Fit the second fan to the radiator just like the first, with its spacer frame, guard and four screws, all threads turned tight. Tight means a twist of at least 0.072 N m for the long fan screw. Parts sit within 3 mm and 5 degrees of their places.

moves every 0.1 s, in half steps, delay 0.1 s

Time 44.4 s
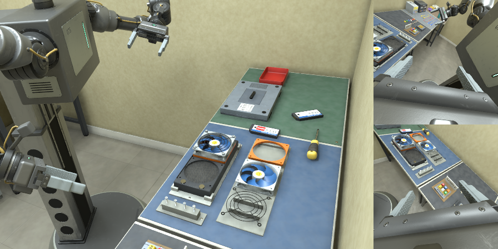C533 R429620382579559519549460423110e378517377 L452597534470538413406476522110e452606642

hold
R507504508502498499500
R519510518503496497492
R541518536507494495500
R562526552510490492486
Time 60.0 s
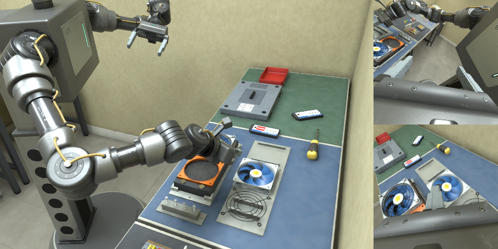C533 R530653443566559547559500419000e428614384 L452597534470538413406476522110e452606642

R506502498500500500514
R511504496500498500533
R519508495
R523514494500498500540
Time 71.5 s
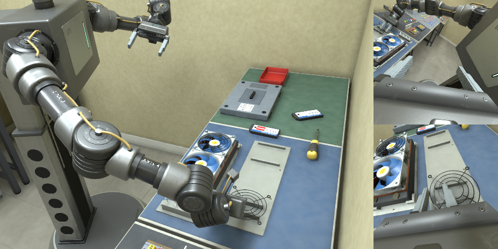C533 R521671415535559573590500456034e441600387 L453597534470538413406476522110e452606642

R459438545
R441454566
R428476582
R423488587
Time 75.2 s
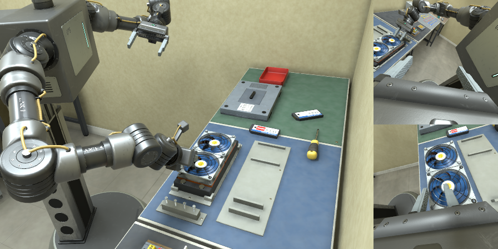C533 R490656445532568566590500457032e413598370 L452597534470538413406476522110e452606642

R513510391431502534493
R511508385426500536500e602446542
R509510384428500535494e604432547
R508516387433500533500e595428551
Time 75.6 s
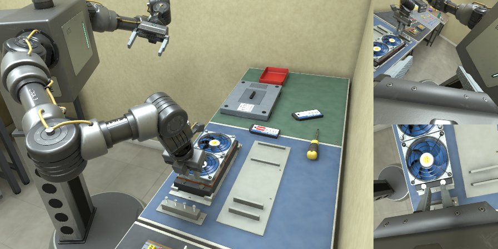C533 R493658423513595528590500457018e428590375 L452597534470538413406476522110e452606642

R501528404451500524500e567446539
R495542434472500512500e530468519
R488550462e508488504
R492544484e503500501
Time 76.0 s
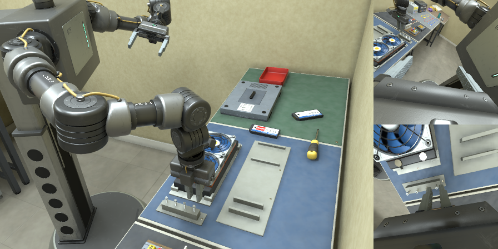C533 R493665407500600501590500457018e441579381 L453597534470538412406476522110e452606642

R496528495
hold
R501502502
hold
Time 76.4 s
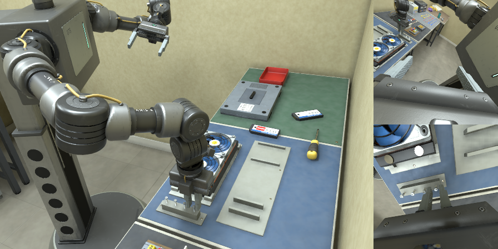C533 R492670406500600500590500457018e441579381 L452597534470538413406476522110e452606642

hold
R500500500500500500482
R500500500
hold
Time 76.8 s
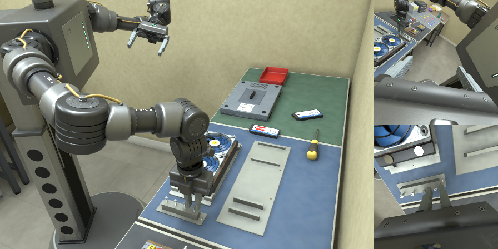C533 R492670406500600500590500457011e441579382 L452597534470538413406476522110e452606642

hold
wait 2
R500484500e504482501
R501468502e499466498
R501452504e499456498
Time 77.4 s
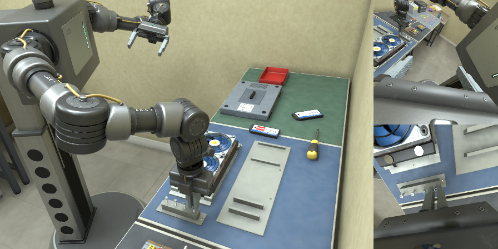C533 R492669406500600500590500457008e441579382 L452597534470538413406476522110e452606642

R503446509e503452503
R513438525e516444513
R522438543e529442528
R534442569e548436549
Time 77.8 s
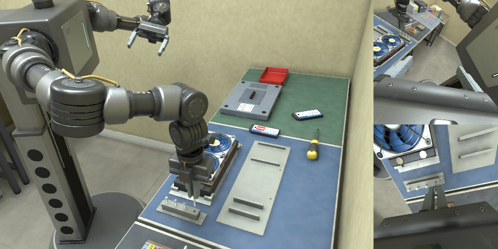C533 R493659408501600500590500457008e442569382 L452597534470538413406476522110e452606642

R545452588e560440565
R551476600e566464576
R556492601
R557502603
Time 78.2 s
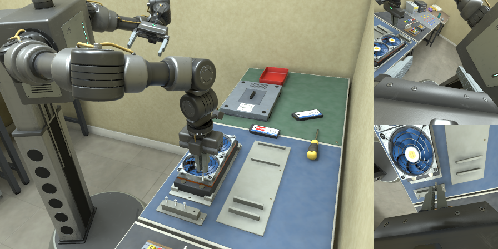C533 R501649424500600500590500457008e453558394 L452597534470538413406476522110e452606642

R557504603
R551502594
R543502582
R529508556
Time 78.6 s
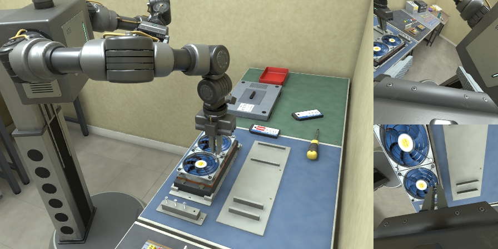C533 R512650444499600500590500457008e465559412 L452597534470538413406476522110e452606642

R515516531
R505516509
hold
hold
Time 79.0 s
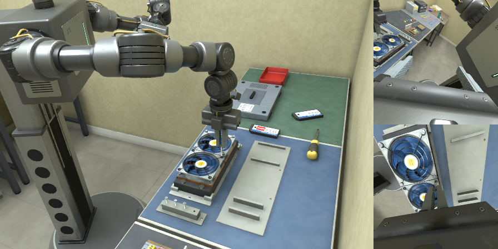C533 R516652452500600500590500457008e469561420 L452597534470538413406476522110e452606642

hold
hold
hold
hold
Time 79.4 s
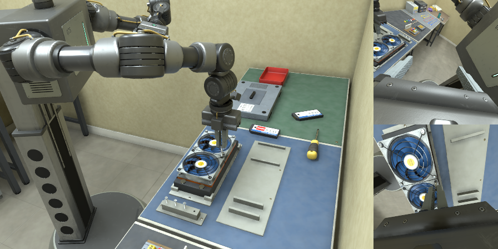C533 R516652452500600500590500457008e469561420 L452597534470538413406476522110e452606642

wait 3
R500504500502500499500
R500508500
R500510500
R501510502
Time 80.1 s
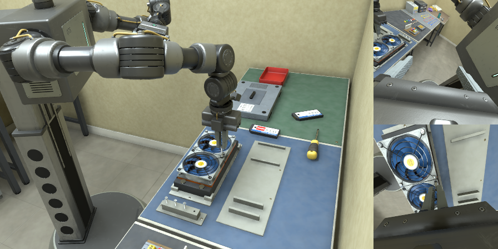C533 R516653452500600501590500457008e469562419 L452597534470538413406476522110e452606642

R501512502
R500512500
R500512500
R500510500
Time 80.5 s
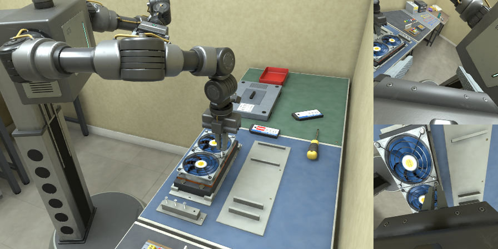C533 R517655452500600501590500457008e469563419 L452597534470538413406476522110e452606642

R500512500
R500510500
R500510500
R500510500
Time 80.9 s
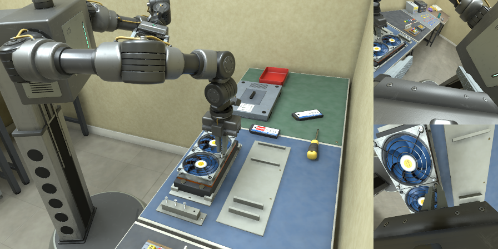C533 R517658452500600501590500457008e470565420 L452597534470538413406476522110e452606642

R500512500
R498512501
R498512501
R500510500
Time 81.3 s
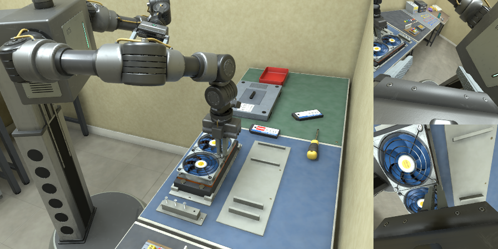C533 R517660452500600501590500457008e470566420 L452597534470538413406476522110e452606642

R500510500
R500510500
hold
hold
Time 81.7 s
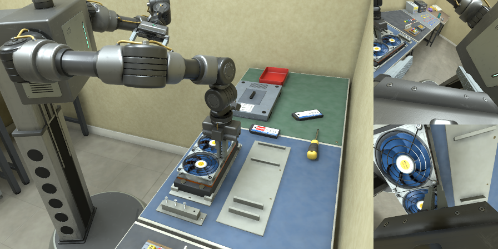C533 R516662452500600501590500457008e470568420 L452597534470538413406476522110e452606642

hold
R500500500502500499510
R500500500502500499509
R500500500500500500500
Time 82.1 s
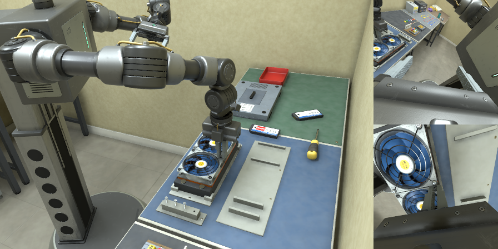C533 R517662452500600502590500457011e470568420 L452597534470538413406476522110e452606642

hold
R497492499
R497476497
R479470484
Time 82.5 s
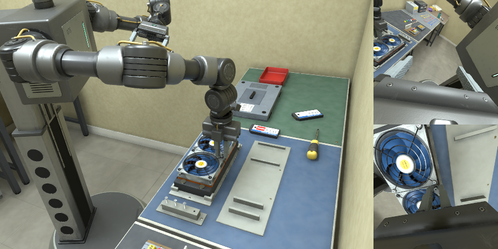C533 R516662452500600501590500457017e470568420 L452597534470538413406476522110e452606642

R455480465
R430494447
R412498434
R404498429
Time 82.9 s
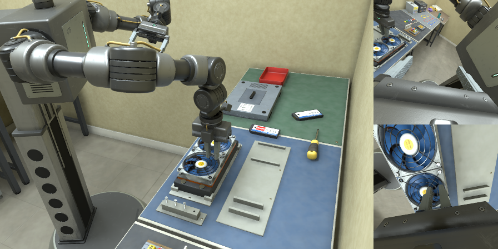C533 R506658445501600501590500457017e465565410 L452597534470538412406476522110e452606642

R401500426498500501500e430490406
R401500427
R401500427
R408508429
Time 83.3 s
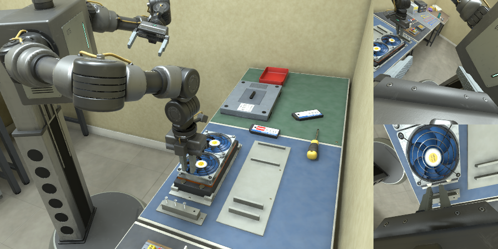C533 R487658430501600500590499457017e451563391 L452597534470538413406476522110e452606642

R423524434
R444540446
R469548462
R486544479
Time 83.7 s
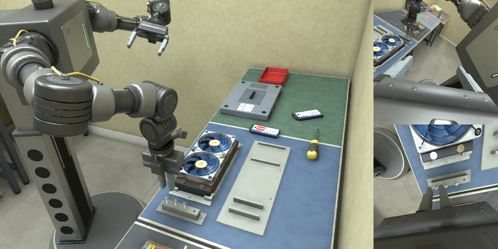C533 R473663417500600500590500457017e437567378 L452597533470538413406476522110e452606642

R497534492
R499524498
hold
hold
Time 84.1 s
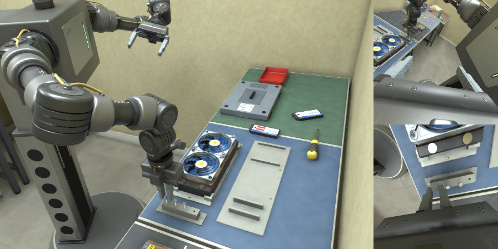C533 R472670416500600500590500457017e435571377 L452597534470538413406476522110e452606642

hold
R500498500498500501483
hold
R500500500
hold
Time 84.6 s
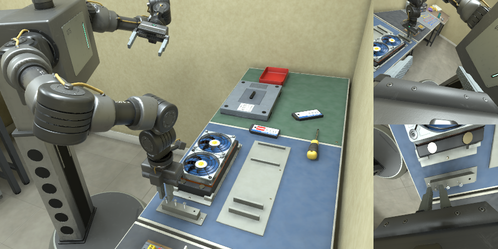C533 R472670416500600500590500457011e436571377 L452597534470538413406476522110e452606642

hold
hold
R500486500
R500470500
R501454502e495470498
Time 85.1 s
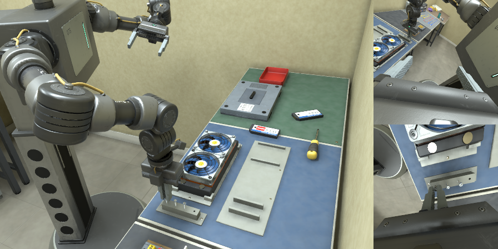C533 R472669416500600499590500457008e436571377 L452597534470538413406476522110e452606642

R503448508
R510442522
R519440540
R530442564
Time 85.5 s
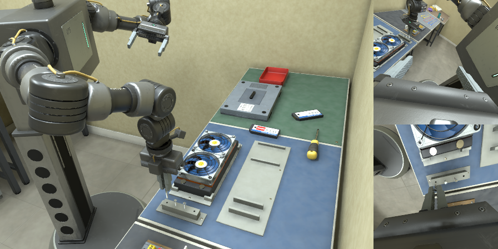C533 R473659417500600500590500457008e435565377 L452597534470538413406476522110e452606642

R535452583e564458558
R535472590e570458568
R530492583e561472563
R519510557502502499500
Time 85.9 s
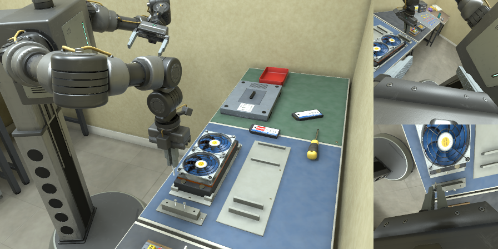C533 R479650432500600499590500457008e446557387 L452597534470538413406476522110e452606642

R508518529
R503514509
hold
R500500500
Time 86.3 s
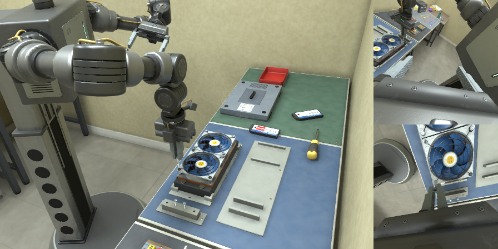C533 R481652440500600500590500456008e452557393 L452597534470538413406476522110e452606642

hold
hold
hold
hold
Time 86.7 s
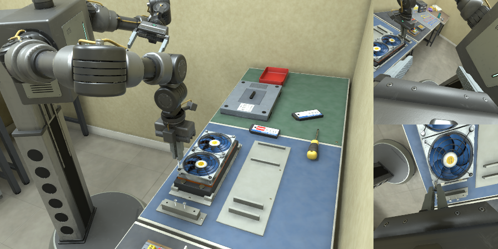C533 R482652440500600500590500456008e452557393 L452597534470538412406476522110e452606642

hold
hold
R500500500
R500504500
R500508500497500499500
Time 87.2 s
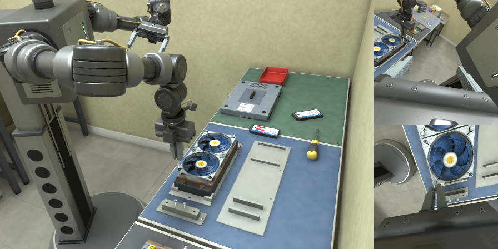C533 R482652440500600500590500456008e452557393 L452597534470538413406476522110e452606642

R500512500
R500512500
R500512500
R500510500
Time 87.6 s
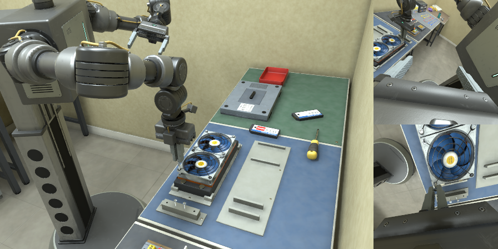C533 R482654440501600499590499456008e453559394 L452597534470538413406476522110e452606642

R500510500
R500510500
R501512502
R501512502
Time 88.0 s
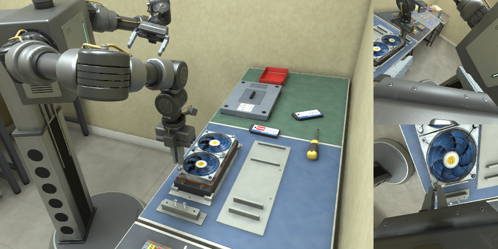C533 R482657440501600499590499456008e453560394 L452597534470538413406476522110e452606642

R498512501
R498510501
R500510500
R500510500
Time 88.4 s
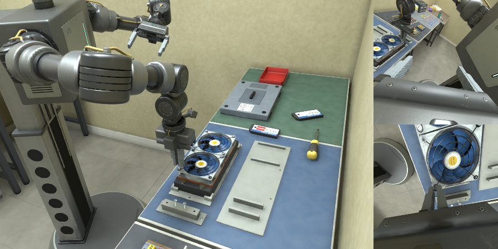C533 R482659440501600499590499456008e454562394 L452597534470538413406476522110e452606642

R499512498
R500512500
R500512500
R500510500
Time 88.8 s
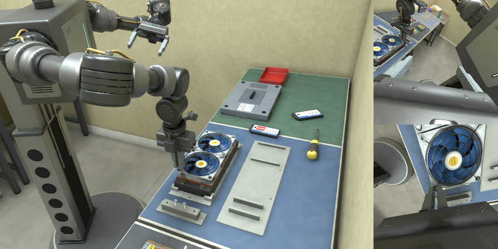C533 R482661440501600499590499456008e454563394 L452597534470538413406476522110e452606642

hold
hold
R500500500
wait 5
R500500500500500500510
R500500500500500500509
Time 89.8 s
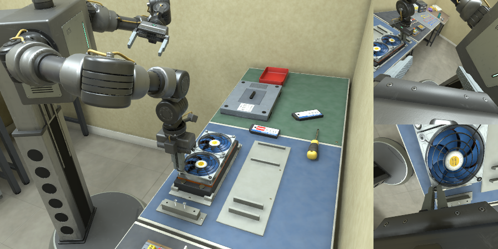C533 R482662440501600499590499456008e454564395 L452597534470538413406476522110e452606642

hold
hold
R500494500
R499480498
